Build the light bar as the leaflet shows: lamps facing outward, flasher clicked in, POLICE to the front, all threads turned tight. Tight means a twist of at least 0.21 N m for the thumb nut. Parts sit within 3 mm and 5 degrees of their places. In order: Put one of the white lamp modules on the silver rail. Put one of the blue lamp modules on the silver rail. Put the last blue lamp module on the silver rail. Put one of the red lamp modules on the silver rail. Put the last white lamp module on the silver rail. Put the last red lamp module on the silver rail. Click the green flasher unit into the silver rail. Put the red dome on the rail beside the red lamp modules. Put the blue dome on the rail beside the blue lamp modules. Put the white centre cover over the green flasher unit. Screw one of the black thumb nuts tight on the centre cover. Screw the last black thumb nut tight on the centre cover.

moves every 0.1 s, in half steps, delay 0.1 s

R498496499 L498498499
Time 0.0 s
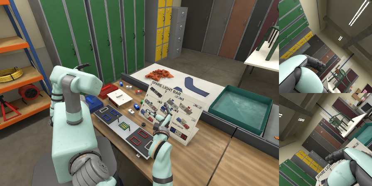C535 R520609375454488588588504547081t513490603i518589604m503590605e515666274 L406607481598483491494516402080t513510603i518411604m503411605e350686431

R498492499 L498494499e491490490
R495480497e495474489 L495482497e473468472
R493466496501500498500e491454482 L493468496e462446463
R494456495e489444482 L493458496501500498500e461434467
R497448497e492438488 L495450497e462428478
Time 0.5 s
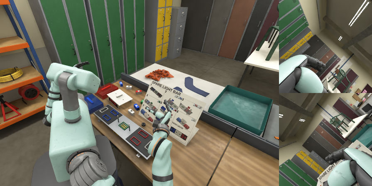C535 R519601375454488588588503547081t513490603i518589604m503590605e513657272 L405600480598482491494517402080t513510603i518411604m503411605e342675425

R498448499e493438491 L501448496500502500500e492458517
R500454500e491446492 L501454498e546506568
R501460502e490450493 L494456502500498500500e560512570
R501460502e490450493 L488454501501498498500e536488538
R499458498e490450494 L486452494501500496500e512472511
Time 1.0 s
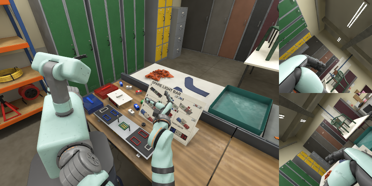C535 R520589375454488588588503547081t513490603i518589604m503590605e511642270 L404588480598481490494517402080t513510603i518411604m503411605e349670435

R499460496e492452494 L485452490503500495500e502466501
R499460496e492454494 L485452490e498466499
R500462500e493454496 L486454494501500498500e499464498
R501458502e493450496 L488452495501500496500e499462498
R502458501e492448494 L489452497e499462498
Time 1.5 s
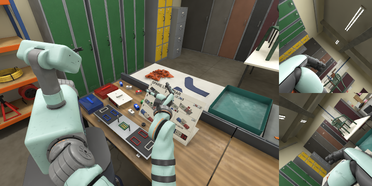C535 R520579375454488588588503547081t513490603i518589604m503590605e509629268 L400575478597477490494519402080t513510603i518411604m503411605e349660436

R502460499e492448492 L490452494501500498500e499462498
R501464498e492452492 L492458494501500498500e505466495
R502476499499500502500e490462493 L493470496e510476491
Re494476493 Le507488494
hold
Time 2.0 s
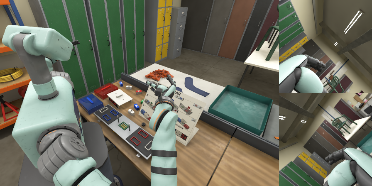C535 R520572375454488588588504547081t513490603i518589604m503590605e507617266 L398567477597476490495520402080t513510603i518411604m503411605e350652434

hold
hold
hold
hold
E487502
E460506
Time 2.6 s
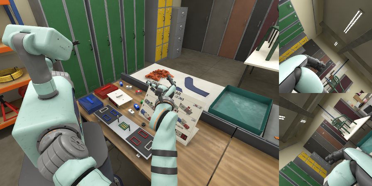C535 R520572375454488588588504547081t513490603i518589604m503590605e507617266 L398567477597476490495520402080t513510603i518411604m503411605e350652434

E426511
E396516
E376519
E372520
E383518
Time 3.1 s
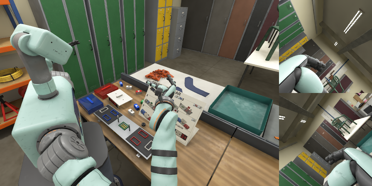C535 R520572375454488588588504547081t513490603i518589604m503590605e507617266 L398567477597476490495520402080t513510603i518411604m503411605e350652434

E409514
E445509
hold
L500496500
hold
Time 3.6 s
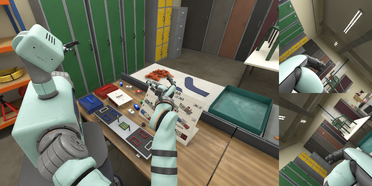C535 R520572375454488588588504547081t513490603i518589604m503590605e507617266 L398567477597476490495520402080t513510603i518411604m503411605e350652434

hold
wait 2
B500501501
B502510507
B505524518
B507537528
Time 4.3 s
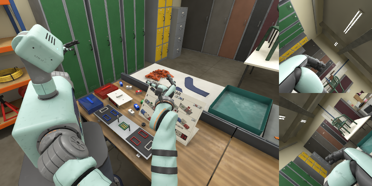C535 R519572379452487587587504549081t513490603i518589604m503590605e508617273 L395565478597476492497521402080t513510603i518411604m503411605e346652438

B507542532
B507537528
B505524518
hold
B500501501
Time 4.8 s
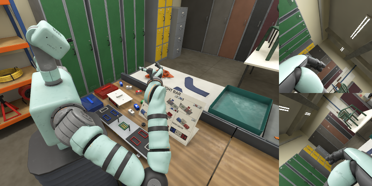C535 R511571411445489583583505556081t513490603i518589604m503590605e510617296 L379568500597476501505518402080t513510603i518411604m503411605e336652447

B500500501
B500501502
B500503502
B501505503
B501506504
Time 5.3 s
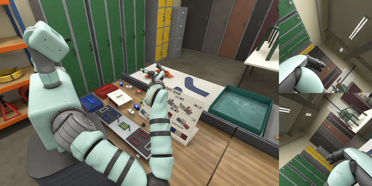C535 R512572407444487582582504556081t513490603i518589604m503590605e511617299 L379566494597476501506520402080t513510603i518411604m503411605e335652448

B501506504
B502507505
B502507506
B501507506
B501508506
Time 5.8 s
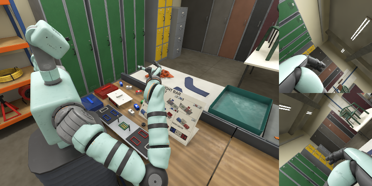C535 R510571413443488581581504558081t513490603i518589604m503590605e511617304 L376566498597476503508520402080t513510603i518411604m503411605e332652450

B502509507
B502510507
B502510507
B502510508
B502510508
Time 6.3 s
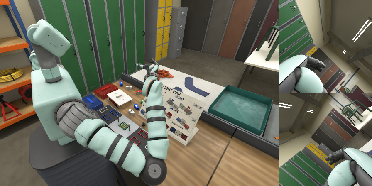C535 R507571421441488580580504560081t513490603i518589604m503590605e511617312 L370567502597476505510520403080t513510603i518411604m503411605e329652453

B502510508
B502511508
B502511508
B502510508
B502510508
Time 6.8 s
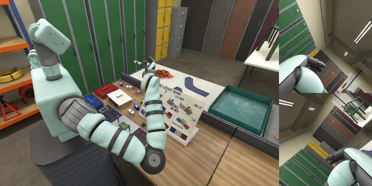C535 R503571429438488578578504563081t513490603i518589604m503590605e511617321 L365567507597476508513520403080t513510603i518411604m503411605e324652455

B502510507
B502509507
B502509507
B502509507
B502508506
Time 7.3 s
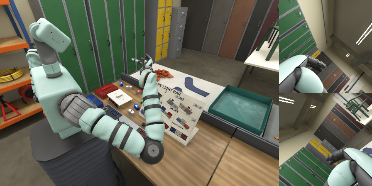C535 R500571438436488576576504565081t513490603i518589604m503590605e511617328 L359567511596476511516520403080t513510603i518411604m503411605e320652458

B502507505
B501507505
B501506505
B501505504
B501504503
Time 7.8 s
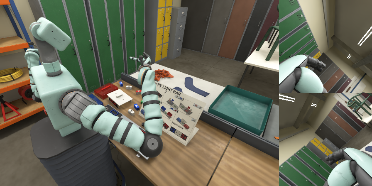C535 R497571443434488574575504566081t513490603i518589604m503590605e511617334 L355567513596476513518520404080t513510603i518411604m503411605e318652460

B501504503
hold
B500502501
hold
hold
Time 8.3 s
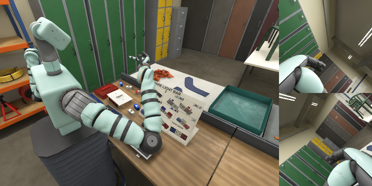C535 R497572445434488574574504567081t513490603i518589604m503590605e510617336 L354567514596476514519520404080t513510603i518411604m503411605e317652461

hold
hold
hold
hold
hold
hold
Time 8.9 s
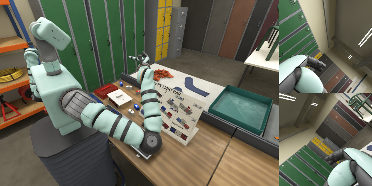C535 R497571445434488574574504567081t513490603i518589604m503590605e510617336 L354567514596476514519520404080t513510603i518411604m503411605e317652461

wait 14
B498499507
B495498522
B492496538
B491495544
B492496538
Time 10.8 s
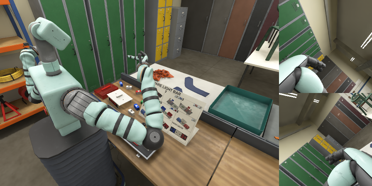C535 R491571451427488567567504574081t513490603i518589604m503590605e515617344 L342567506594476523528520406080t513510603i518411604m503411605e310652449

B495498522
hold
hold
hold
hold
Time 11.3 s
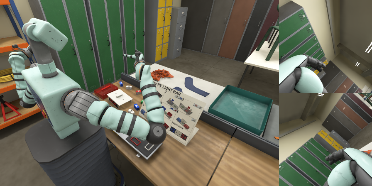C535 R488571453424488564564504576081t513490603i518589604m503590605e516617347 L337567502593476527532520407080t513510603i518411604m503411605e308652444

hold
hold
L513512502498506504500t500497501i500503501m500503500
L531530509496514507500t500492501i500509501m500509500
L546548517494520511500t500488501i500511501m500512500e528522509
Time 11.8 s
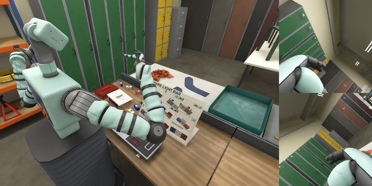C535 R488571453424488564564504576081t513490603i518589604m503590605e516617347 L340570503595479522526519406080t513507604i518415605m503414605e309653445

L560562523493526515500t500494500i500505500m500510500e534524512
L567568524494530517500t500496500i500503500m500505500e532522511
L569570523495530518500t500496500i500502500e528518512
L567572522494530520500t500481500i500513500m500506500e525514515
L567570522495530521500t500499500i500501500m500501500e522512518
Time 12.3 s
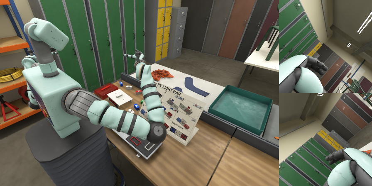C535 R488572453425488564564504576081t513490603i518589604m503590605e516617347 L357588508600492499500517401062t513498605i518423606m503423605e319660449

L569572523498530521500t501486499i500509500m500505500e522508520
L570572524499530520500t500507500i500496500m500498500e521508525
L570572524499530520500e522506529
L570570524501528521500e523504533
L571568526502522523500e529504533
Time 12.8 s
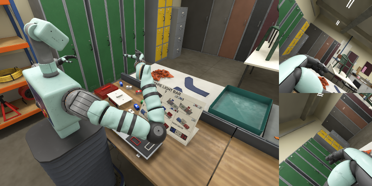C535 R488571453425488564564504576081t513490603i518589604m503590605e516617347 L376608514595509470469513406056t513494605i518426606m503425605e326662456

L571568529502518520500e533508532
L573566530504512518500e542510529
L574562532504506518500e550510527
L575558536504500518500e557510520
L575558536504494516500e566512514
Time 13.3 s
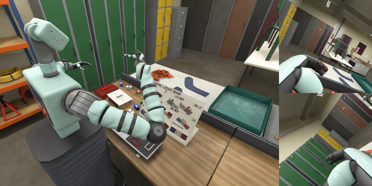C535 R488572453425488564564504576081t513490603i518589604m503590605e516617347 L397627522587526459455509411059t513497605i518425606m503424605e339665463

L577556537504490516500e572512509
L575554539504488516500e558508509
L575552539504486516500e529500511
L575554539504486516500e527498513
L574554540504486516500e532496516
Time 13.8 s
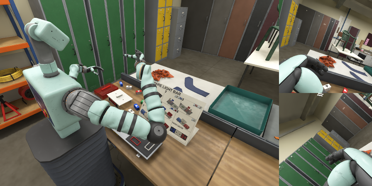C535 R488572453425488564564504576081t513490603i518589604m503590605e516617347 L418644533586539467461506408059t513497605i518425606m503424605e353666466

L575554542501484516500e532494519
L575556542501484516500e528492526
L575556542502486514500e536490526
L575554542502486514500e540486531
L575554542501486516500e550484530
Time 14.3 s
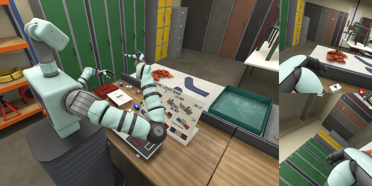C535 R488572453425488564564504576081t513490603i518589604m503590605e516617347 L440660544583551477471503404059t513497605i518425606m503424605e362664474

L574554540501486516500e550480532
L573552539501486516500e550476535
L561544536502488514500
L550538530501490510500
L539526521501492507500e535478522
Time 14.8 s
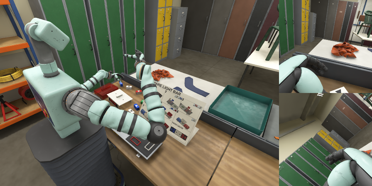C535 R488572453425488564564505576081t513490603i518589604m503590605e516617347 L460674555577562485481501402059t513497605i518425606m503424605e376658482

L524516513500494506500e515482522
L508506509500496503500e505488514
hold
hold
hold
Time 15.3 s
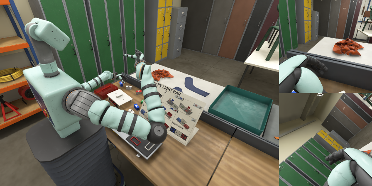C535 R488571453424488564564504576081t513490603i518589604m503590605e516617347 L464678558576564488484500401059t513497605i518425606m503424605e378655485

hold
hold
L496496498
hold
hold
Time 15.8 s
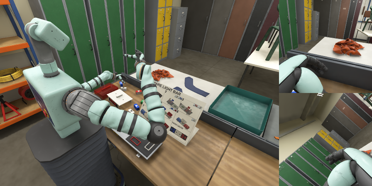C535 R488572453425488564564504576081t513490603i518589604m503590605e516617347 L464678558576564488484500401059t513497605i518425606m503424605e377655485

L497496500
hold
hold
L483496491501500504500
L465496484501498510500
L454496478501496513500
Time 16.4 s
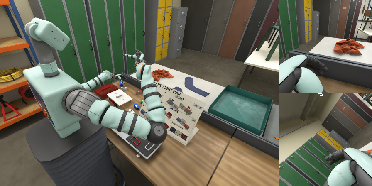C535 R489572453424488564564504576081t513490603i518589604m503590605e516617347 L461678556573567489485500401059t513497605i518425606m503424605e375657483

L453496476502498514500
L462498481503498511500
L475498488501498507500
L487498493
hold
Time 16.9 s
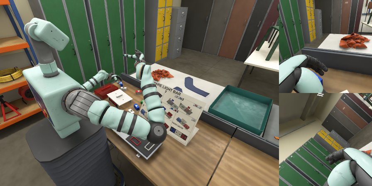C535 R488572453424488564564504576081t513490603i518589604m503590605e516617347 L452678552567573491487500401059t513497605i518425606m503424605e370661478

hold
hold
L504512496i500501500m500503500
L510528493t500498500i500503500m500505500
L514542492m500505500
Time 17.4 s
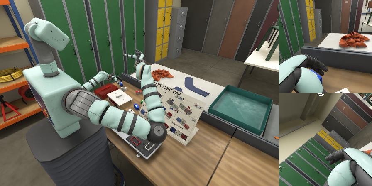C535 R488571453424488564564504576081t513490603i518589604m503590605e516617347 L454682551568573491487500401056t513496605i518427606m504428605e371661478

L519548491500498500500i500503500m500505500e500498506
L517544492t500498500i500503500m500505500e498496510
L513538496i500503500m500505500
L510526496t500498500i500503500m500505500
L507516496t500497500i500503500m500505500
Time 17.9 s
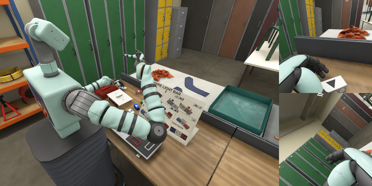C535 R488572453425488564564504576081t513490603i518589604m503590605e516617347 L458693550568573492488500401049t513494605i518430606m504434605e372660478

L503506497i500504500m500505500
Li500505500m500505500
L497498500t500497500i500506500m500505500
Li500506500m500505500
Lt500496500i500507500m500505500
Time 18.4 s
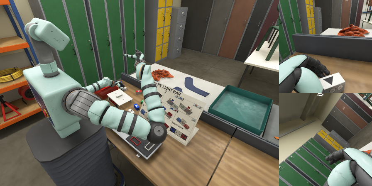C535 R488572453425488564564504576081t513490603i518589604m503590605e516617347 L458694550568573492488500401036t513490605i518439606m504443605e373660478

Lt500496500i500507500m500505500
Lt500495500i500507500m500505500
Lt500494500i500507500m500505500
Lt500494500i500507500m500506500
Lt500493500i500507500m500506500
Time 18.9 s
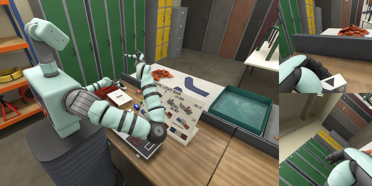C535 R488572453424488564564504576081t513490603i518589604m503590605e516617347 L458694550568573492488500401023t513484605i518448606m504449606e373660478

Lt500496499i500503499m500501499
Lt500491498i500505498m500502498
L499494499t500486497i500507497m500503498
L499474499t501484497i499509497m500505498
L497452497500502500500
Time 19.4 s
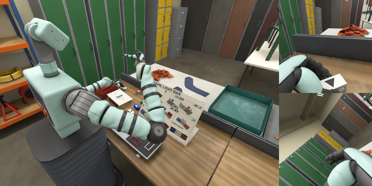C535 R488572453424488564564504576081t513490603i518589604m503590605e516617347 L458691550567573492488500401021t512483605i518449606m503449606e373660478

L492434486500512500500
L487426474500524500500
L481438466499532499500
L478458463499536499500
L480474461500538500500
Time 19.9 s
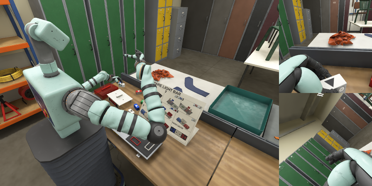C535 R488572453424488564564504576081t513490603i518589604m503590605e516617347 L455677542564573477467500406021t513483605i517449606m503449606e364659482

L480482461500538500500
L478486460499538499500
L480490458499538499500
L480492458499538499500
L478496460500540500500
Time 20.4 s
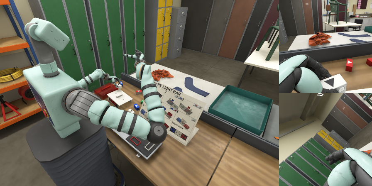C535 R488572453424488564564504576081t513490603i518589604m503590605e516617347 L450674531553573457436500423021t513483605i517449606m503449606e354656487

L480498458500540500500
L480498458499538499500
L481496460499538499500
L481496460499538501500
L480498458499538501500
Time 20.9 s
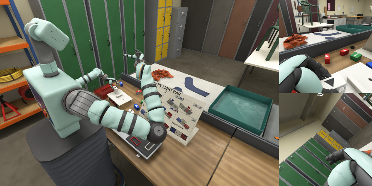C535 R488572453424488564564504576081t513490603i518589604m503590605e516617347 L444674519534573441413500450021t513483605i517449606m503449606e351653491

L481498457500538500500
L481498457500538500500
L481496457499538499500
L483496456499538499500e510494507
L483498456500538500500e513496507
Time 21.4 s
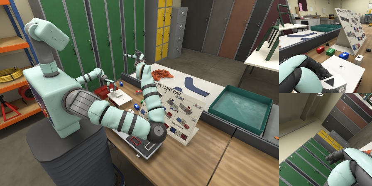C535 R488571453424488564564504576081t513490603i518589604m503590605e516617347 L439674507512573433401501484021t513483605i517449606m503449606e351651493

L483498453499538501500
L484496452499538501500
L484496449500538500500
L484498446500538500500
L487498443499538501500
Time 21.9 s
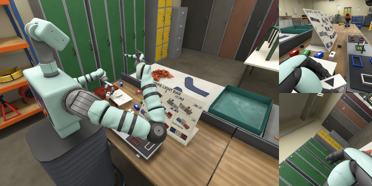C535 R488572453424488564564504576081t513490603i518589604m503590605e516617347 L433674492485573434403500522021t513483605i517449606m503449606e353650495

L487496440499538501500
L489496436500536500500
L492498430499536499500
L493498423499538499500e526508492
L492498422500536500500e529510489
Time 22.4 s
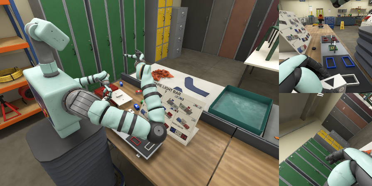C535 R488572453424488564564504576081t513490603i518589604m503590605e516617347 L430675474463573443416500555021t513483605i517449606m503449606e358650495

L495502431500532500500
L496506440500526500500
L497512459499516501500
L498514477499508501500
L497508491500504500500
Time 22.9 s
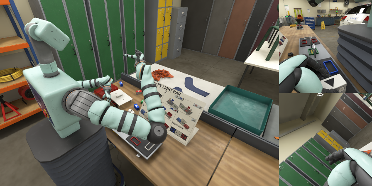C535 R488572453425488564564504576081t513490603i518589604m503590605e516617347 L430678462453573450427500569021t513483605i517449606m503449606e363652493

L497502497
L497498500
hold
L499498499499500499500
L501500499496502498500
L504502496493504498500
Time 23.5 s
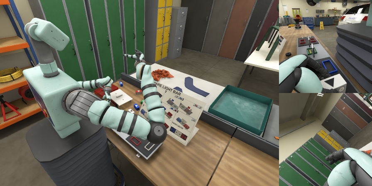C535 R488572453425488564564504576081t513490603i518589604m503590605e516617347 L430678462453573450428501569021t513483605i517449606m503449606e363652492

L504504496492504497500
L503506497
L499508499
L496506498
L497506500
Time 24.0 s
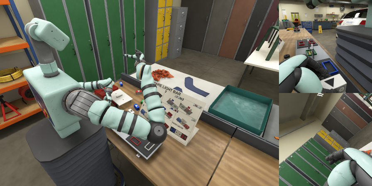C535 R488572453425488564564504576081t513490603i518589604m503590605e516617347 L431680461453571448429505571021t513483605i517449606m503449606e364653491

L497506500
L499506499
L499506499
L499504499
hold
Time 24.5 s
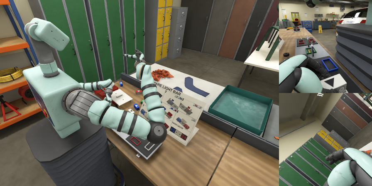C535 R488572453425488564564504576081t513490603i518589604m503590605e516617347 L431683461453571448429505571021t513483605i517449606m503449606e365654490

hold
L497496500t501488497i500508497m500504498
L497494500t500496499i500503499m500502499
L499492499t500501500i500499500m500499500
L499490499t500501500
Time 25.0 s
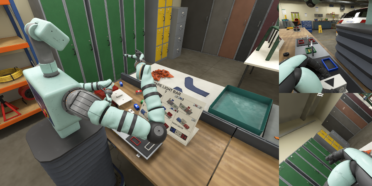C535 R488572453425488564564504576081t513490603i518589604m503590605e516617347 L430682461453571448429505571022t513484605i517449606m503449605e365654490

L497482500t500501500i500498500m500498500
L497472500t500502500i500497500m500497500
L497466500t500504500i500494500m500494500e501492510
L499462501t500508500i500486500m500487500e501492510
L502466517504494496500t500512500i500483500m500483500
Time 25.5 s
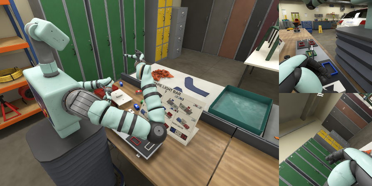C535 R488572453424488564564504576081t513490603i518589604m503590605e516617347 L430675462453571448429505571035t512489605i517441606m503441606e364652493

L505478537512488492500t500508499i500487499
L507490554517482486500t500503499
L508496567520478484500t500498500
L510502571523476484500
L510504571524476485500e485506493
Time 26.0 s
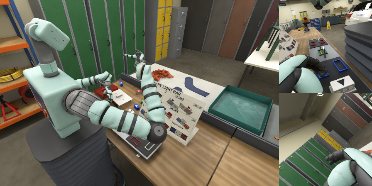C535 R488572453424488564564504576081t513490603i518589604m503590605e516617347 L434673477471584454418504558053t512494604i517428605m503428606e359650495

L511506572524476485500
L512506571526476487500
L512506571527476488500
L512506571529474487500
L512508571529474489500e502512484
